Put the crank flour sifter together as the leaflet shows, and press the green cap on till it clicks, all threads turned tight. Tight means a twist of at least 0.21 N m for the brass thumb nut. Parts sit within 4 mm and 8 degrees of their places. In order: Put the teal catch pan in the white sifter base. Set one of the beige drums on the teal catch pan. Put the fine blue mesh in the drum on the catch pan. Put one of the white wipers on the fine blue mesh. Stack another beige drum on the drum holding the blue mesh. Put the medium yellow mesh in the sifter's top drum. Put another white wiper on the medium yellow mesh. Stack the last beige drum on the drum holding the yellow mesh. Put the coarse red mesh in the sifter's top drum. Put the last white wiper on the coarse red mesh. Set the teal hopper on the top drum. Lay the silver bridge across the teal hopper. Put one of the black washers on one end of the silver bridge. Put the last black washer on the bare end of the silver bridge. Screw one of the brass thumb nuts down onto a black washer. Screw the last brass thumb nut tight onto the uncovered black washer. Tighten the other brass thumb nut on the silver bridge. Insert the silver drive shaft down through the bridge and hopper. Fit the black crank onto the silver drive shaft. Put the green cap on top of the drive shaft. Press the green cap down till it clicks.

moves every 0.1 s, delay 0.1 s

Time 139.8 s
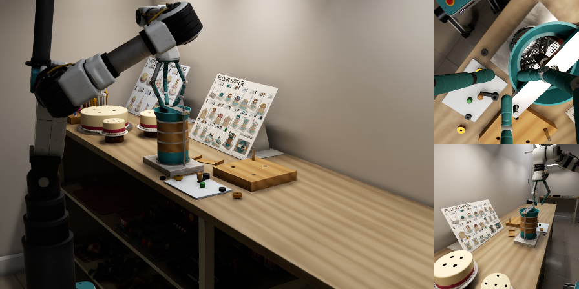C516 R459611764499600499571501570027t500478698i516509698m483510697e475536677

R489545460500489499500t500498501i504502502m496502502
R492553471500492499500
R495559484500495500500
R497562493i502501500e513531497
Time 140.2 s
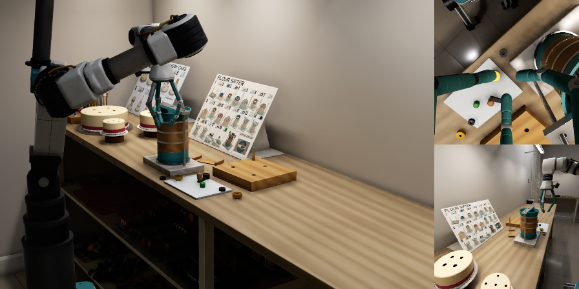C516 R456627751501600500562500579031t500478699i519511700m481511699e479543664

R498563498
R498563500
R498559500
R499553500
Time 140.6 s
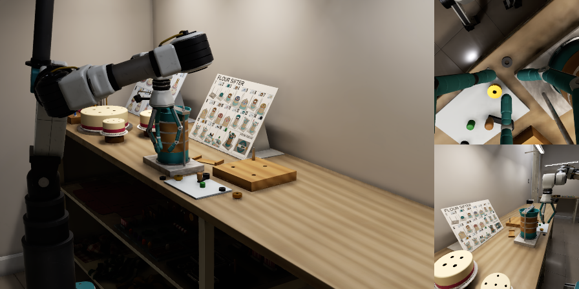C516 R456649750500600500560500580032t500477699i520511699m481511699e484554665

R499539500
R499526500
R499513501
R499506501
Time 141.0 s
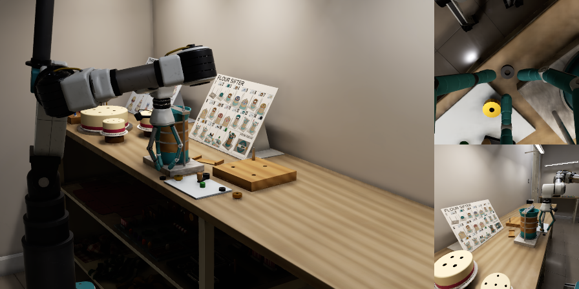C516 R456662749500600500560500580032t500477699i520511699m481511699e486564667

hold
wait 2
R499502501
R499507501
R499514501
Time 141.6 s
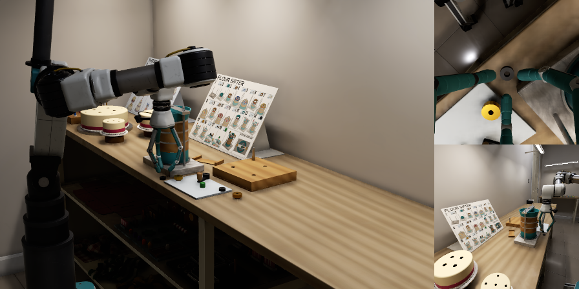C516 R456663749500600500560500580032t500477699i520511699m481511699e487565667

R498519501e502512503
R498519501e502510502
R498515501
hold
